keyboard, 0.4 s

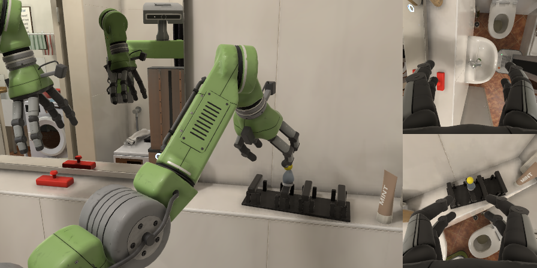R 150 253 751, 37 77 52, 82 -1 -57, 60, tips 18 -38 147, 18 38 147, -18 37 146, -18 -37 147. L -333 210 769, 24 97 6, -15 10 -98, 126, tips 18 74 147, 18 -74 147, -18 -74 147, -18 74 147. Camera 1626, 0 27 96, 100 1 0

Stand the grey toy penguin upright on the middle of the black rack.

R> a2 r2 s4
